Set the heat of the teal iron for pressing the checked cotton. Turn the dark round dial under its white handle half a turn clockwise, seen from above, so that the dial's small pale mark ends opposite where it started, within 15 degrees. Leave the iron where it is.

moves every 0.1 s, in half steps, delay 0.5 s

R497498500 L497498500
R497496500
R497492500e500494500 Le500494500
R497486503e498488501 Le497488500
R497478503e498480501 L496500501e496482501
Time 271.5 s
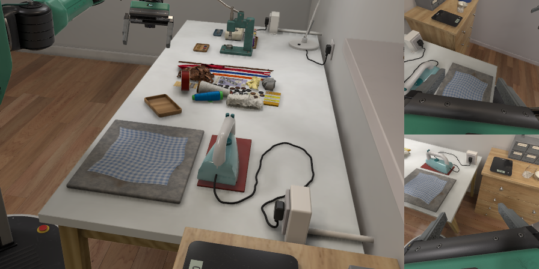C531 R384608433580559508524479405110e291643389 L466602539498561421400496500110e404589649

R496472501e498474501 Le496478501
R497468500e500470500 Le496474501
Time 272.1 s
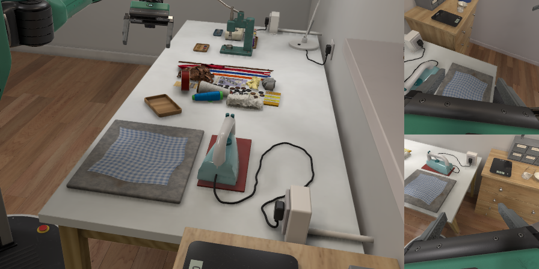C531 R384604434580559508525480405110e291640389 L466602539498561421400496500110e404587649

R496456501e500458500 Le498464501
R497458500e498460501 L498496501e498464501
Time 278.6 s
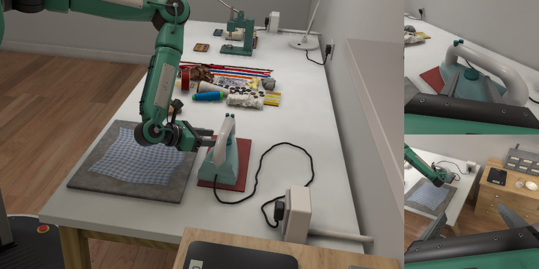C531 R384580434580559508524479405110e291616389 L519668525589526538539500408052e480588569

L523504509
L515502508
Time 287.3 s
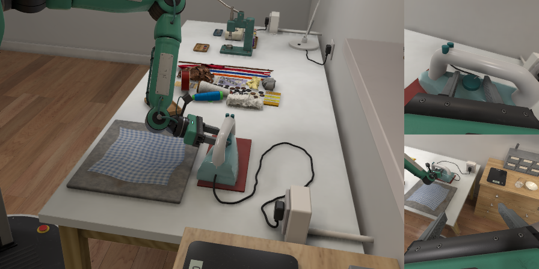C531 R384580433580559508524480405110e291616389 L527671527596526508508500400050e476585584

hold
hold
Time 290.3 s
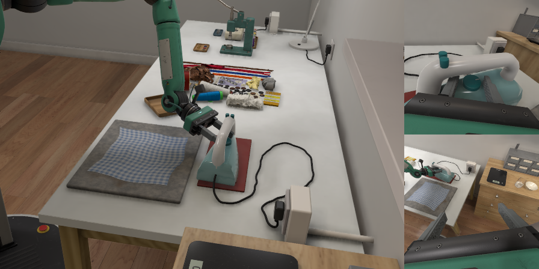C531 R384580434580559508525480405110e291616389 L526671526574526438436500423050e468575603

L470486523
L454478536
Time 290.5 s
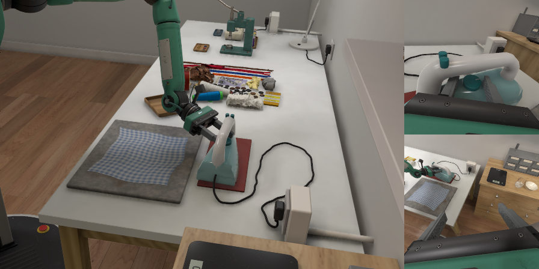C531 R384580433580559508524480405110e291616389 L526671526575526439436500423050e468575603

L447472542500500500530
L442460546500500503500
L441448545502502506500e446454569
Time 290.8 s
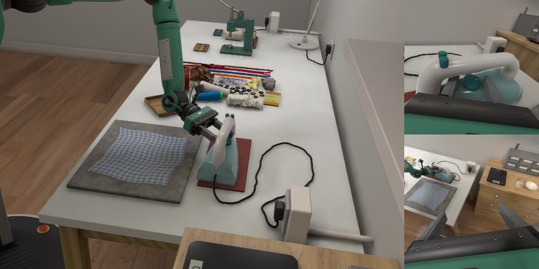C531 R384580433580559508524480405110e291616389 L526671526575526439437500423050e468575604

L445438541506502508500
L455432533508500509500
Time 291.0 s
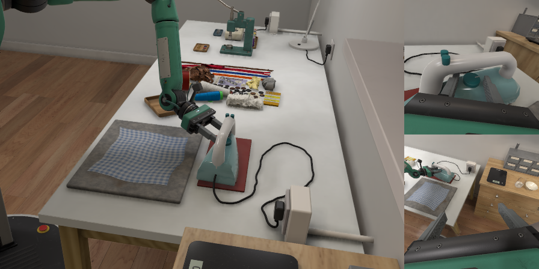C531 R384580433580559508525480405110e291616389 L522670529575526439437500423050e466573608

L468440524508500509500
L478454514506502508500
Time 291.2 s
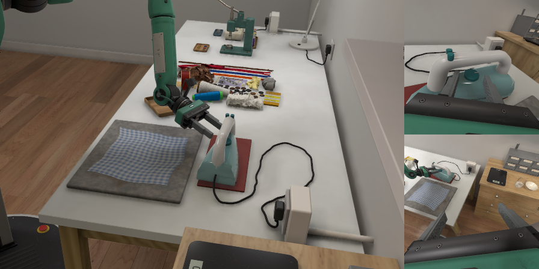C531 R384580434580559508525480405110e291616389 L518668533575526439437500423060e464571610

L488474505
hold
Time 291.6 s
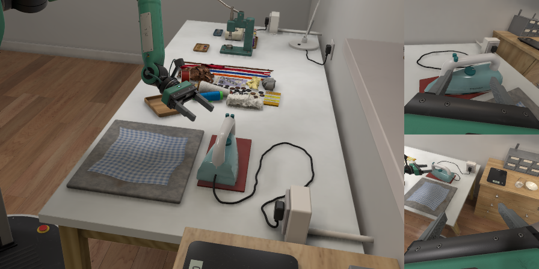C531 R384580434580559508524479405110e291616389 L507656542573533440437500422080e451560625

hold
hold
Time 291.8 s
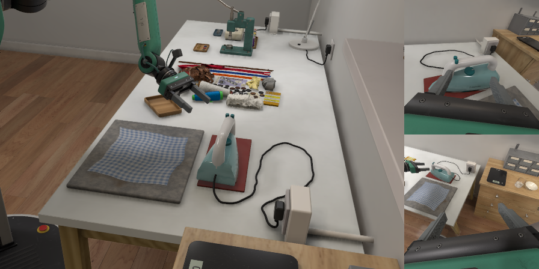C531 R384580433580559508524480405110e291616389 L505650544572537441436500423080e444555629

hold
hold
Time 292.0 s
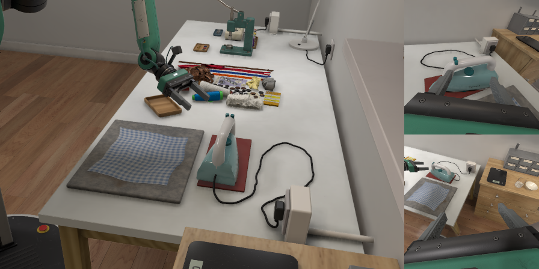C531 R384580433580559508525480405110e291616389 L505650544572537441436500423080e444555629

hold
hold
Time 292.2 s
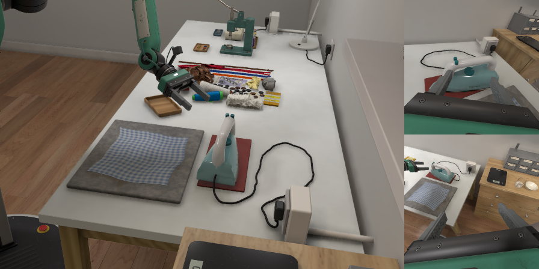C531 R384580434580559508525480405110e291616389 L505650544572537441436500423080e444555629

hold
hold
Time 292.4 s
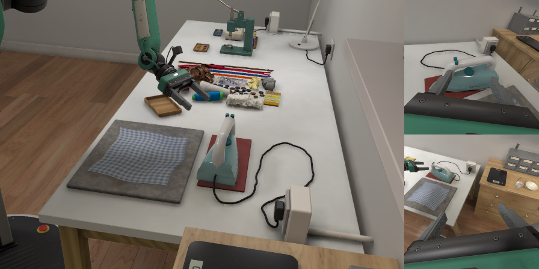C531 R384580434580559508525480405110e291616389 L505650544572537441436500423080e444555629

hold
hold
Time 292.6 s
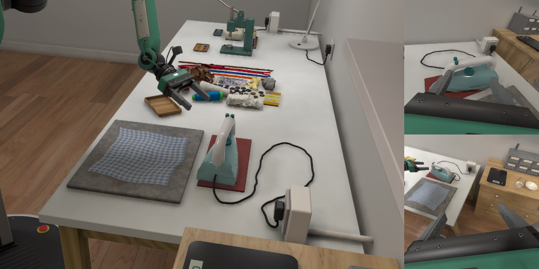C531 R384580434580559508525480405110e291616389 L505650544572537441436500423080e444555629

hold
hold
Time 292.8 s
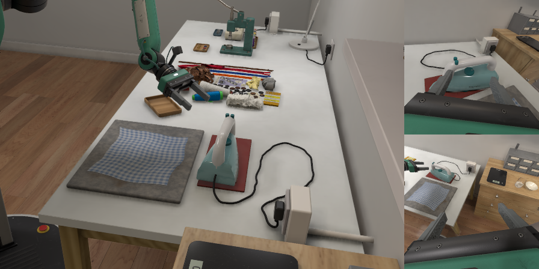C531 R384580434580559508525480405110e291616389 L505650544572537441436500423080e444555629

hold
hold
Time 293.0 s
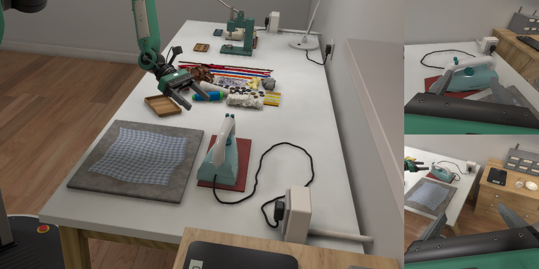C531 R384580434580559508525480405110e291616389 L505650544572537441436500423080e444555629

done
